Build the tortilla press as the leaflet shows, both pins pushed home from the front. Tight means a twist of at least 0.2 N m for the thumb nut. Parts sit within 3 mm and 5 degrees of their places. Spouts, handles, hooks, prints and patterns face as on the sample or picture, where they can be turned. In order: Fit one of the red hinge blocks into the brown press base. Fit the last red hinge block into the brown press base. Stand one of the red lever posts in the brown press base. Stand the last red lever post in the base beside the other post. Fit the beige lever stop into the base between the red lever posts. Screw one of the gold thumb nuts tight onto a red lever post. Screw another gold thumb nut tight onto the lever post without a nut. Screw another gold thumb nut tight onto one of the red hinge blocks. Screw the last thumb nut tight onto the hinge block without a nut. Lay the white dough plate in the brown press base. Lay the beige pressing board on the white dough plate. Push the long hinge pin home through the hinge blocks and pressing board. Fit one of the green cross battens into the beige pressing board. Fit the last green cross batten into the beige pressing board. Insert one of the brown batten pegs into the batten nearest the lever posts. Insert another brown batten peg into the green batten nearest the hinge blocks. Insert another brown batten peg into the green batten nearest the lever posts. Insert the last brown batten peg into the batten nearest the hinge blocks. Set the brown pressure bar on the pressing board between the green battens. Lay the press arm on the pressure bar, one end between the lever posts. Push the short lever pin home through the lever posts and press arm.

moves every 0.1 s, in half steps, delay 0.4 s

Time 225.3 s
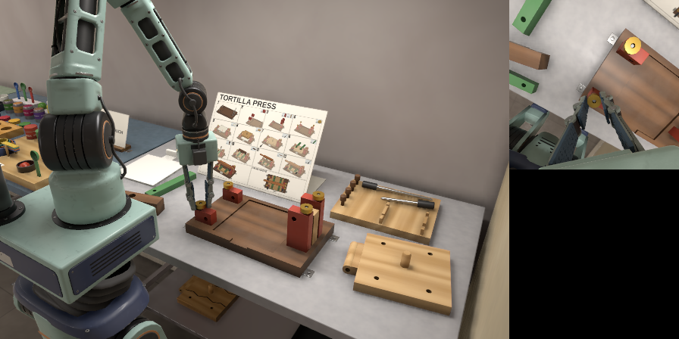C527 R462639483500600500600500498028e416495474

hold
hold
R501500497500500500500
hold
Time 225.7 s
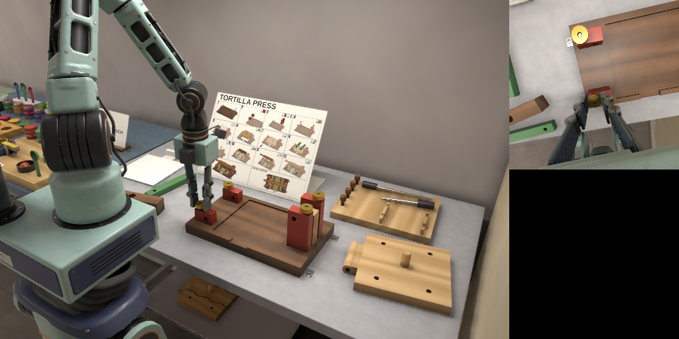C527 R462639483500600500579500439028e410498479

hold
R501500497500494500510
R501500497500484500500
R501500497500450500500
R500500500500416500500
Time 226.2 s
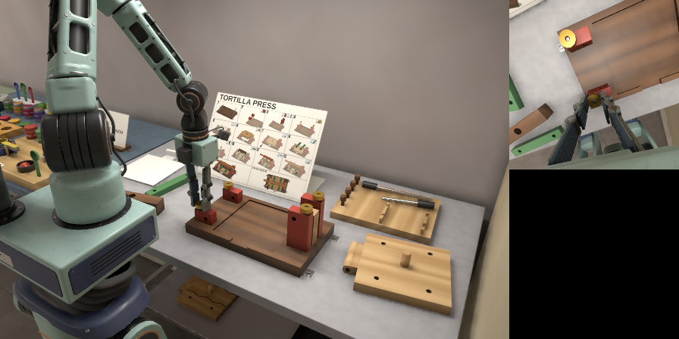C527 R462639483500600500578500437028e410499479

R500500500500398500500e526484477
R500500500499394498500
R498500501499398498500
R500500500500396500500
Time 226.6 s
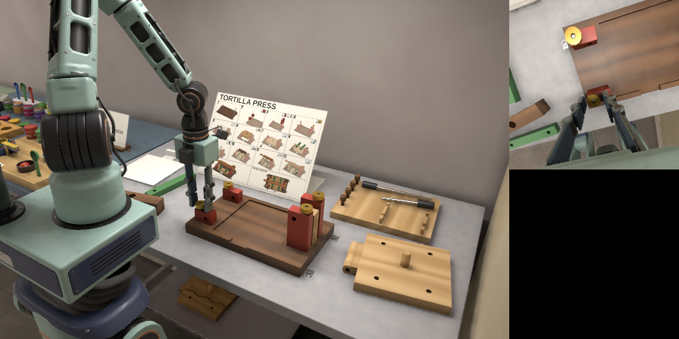C527 R462639483500600500591500459038e414496476

R502500499500398500500
R500500500500400500500
R498500501500398500500
R500500500500398500500
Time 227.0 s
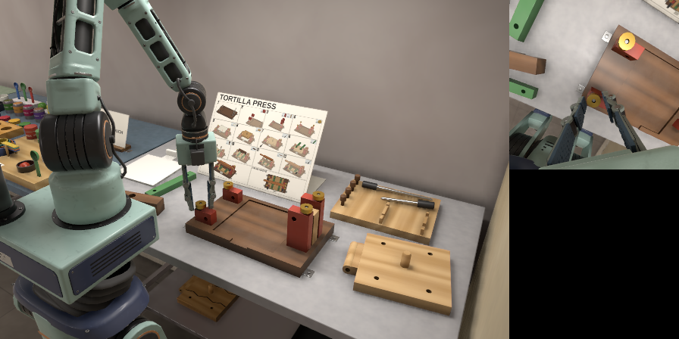C527 R462639483500600500589500546038e420493470

R500500500498398501500
R500500500499398498500
R500500500500398500500
R500500500500398500500
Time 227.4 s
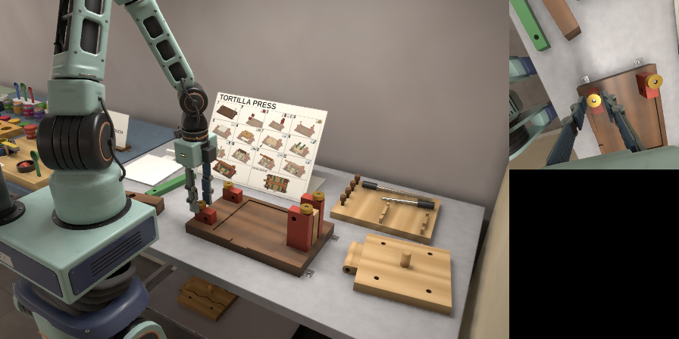C527 R462639483500600501531500595038e426491465

R501500502500396500500
R500498500500398500500
R500498500500398500500
R499500498500398500500
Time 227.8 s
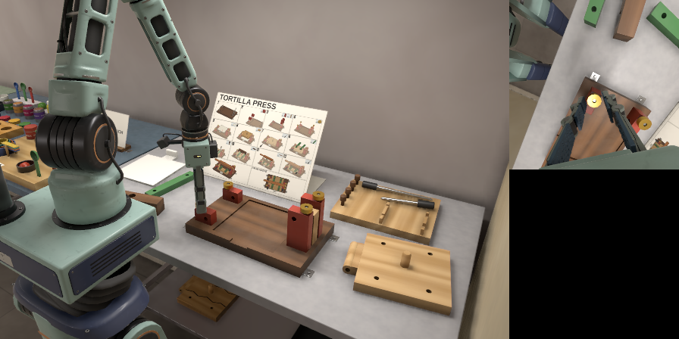C527 R463639483500600500454500589038e431490461

R498502501500398500500
R500500500499396498500
R500500500499396498500
R500500500500400500500
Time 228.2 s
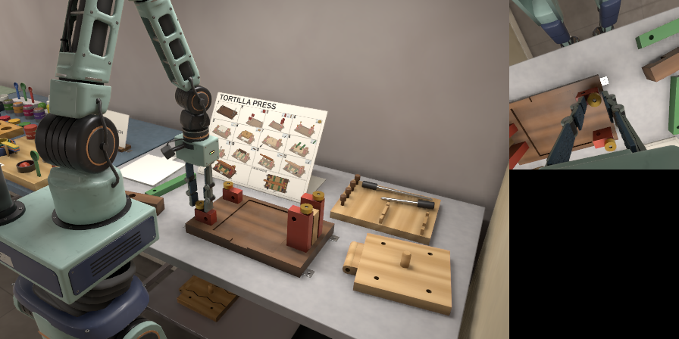C527 R463639483499600500405499532038e436489458

R500500500500400500500
R500500500500400500500e513500490
R500500500500396500500
R500500500500404500500
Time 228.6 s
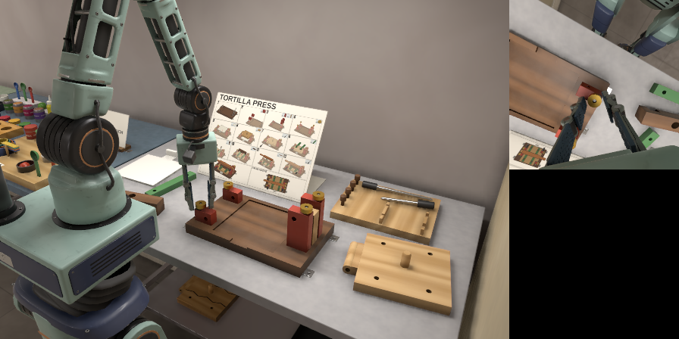C527 R463639483500600500411500454038e440489455

R500500500500440500500
hold
R498500501500498500500
R499500498
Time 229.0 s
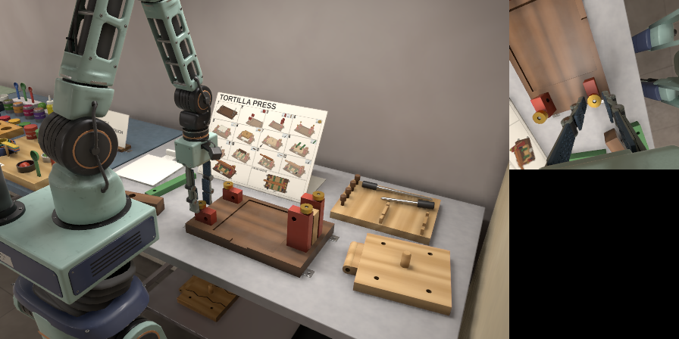C527 R463639483500600500459500409038e443489452

R499500498500502500480
R500500500500504500500
R500500500500514500500
R500500500500550500500
